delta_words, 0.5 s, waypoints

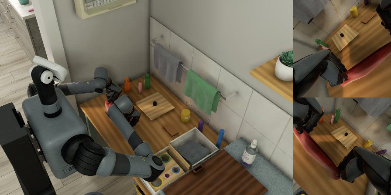R -101 1235 1069, -27 96 -12, 66 27 70, 3, tips 17 31 124, 24 48 124, 6 52 124, -13 47 121. L -199 1232 1235, -26 96 -9, -79 -27 -54, 3, tips 17 -28 123, 23 -47 124, 6 -47 124, -13 -47 121. Base. Camera 1354, 0 70 72, 100 0 0

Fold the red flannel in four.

R right 62 down 62 away 40 tipaway 6 tipright 7 close 3t503529488i499485493m500493497r500501500 L right 61 down 63 away 41 tipaway 5 tipright 7 close 3t503474491i499514493m500507496r500500500 B500500501
